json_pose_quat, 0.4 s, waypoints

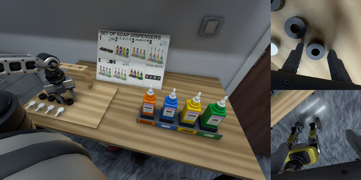R 310 -211 444, 0 0 -100, 0 -100 0, 110. L 231 567 36, 0 0 -100, 89 -45 0, 47. Base. Head 37 42. Camera 107 50 469, 59 45 -67, 60 -80 0
{"right": {"position": [0.310, -0.211, 0.444], "rotation": [0.000, -1.000, 0.000, 0.000], "gripper": 0.110}, "left": {"position": [0.231, 0.567, 0.036], "rotation": [0.001, -0.852, -0.524, 0.001], "gripper": 0.047}, "base": [0.000, 0.000, 0.000], "head": [0.645, 0.735]}

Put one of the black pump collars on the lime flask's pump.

{"right": {"position": [0.310, -0.212, 0.444]}, "left": {"position": [0.230, 0.567, 0.023]}, "head": [0.643, 0.733]}
